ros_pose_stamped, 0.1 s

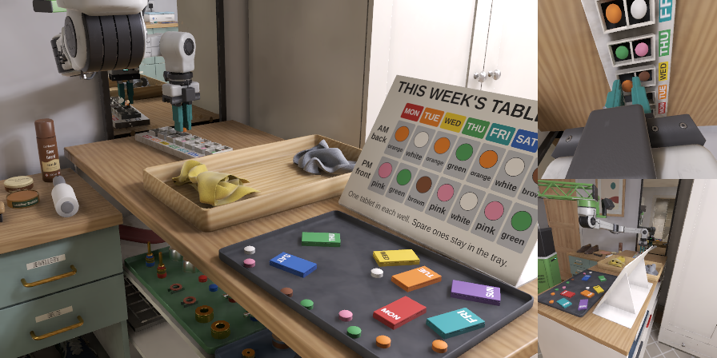R 857 280 61, 0 0 -100, -96 29 0, 17. Base. Camera -364 -707 464, 81 47 -34, 50 -87 0
pose: {position: {x: 0.8566, y: 0.2795, z: 0.0610}, orientation: {x: 0.595, y: -0.804, z: 0.000, w: 0.001}}
gripper: {position: 0.0175}
base: {forward: 0.0000, left: 0.0000, turn_left: 0.000}

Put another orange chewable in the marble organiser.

pose: {position: {x: 0.8571, y: 0.2794, z: 0.0568}, orientation: {x: 0.595, y: -0.804, z: 0.000, w: -0.001}}
gripper: {position: 0.0000}
base: {forward: 0.0001, left: 0.0000, turn_left: 0.000}
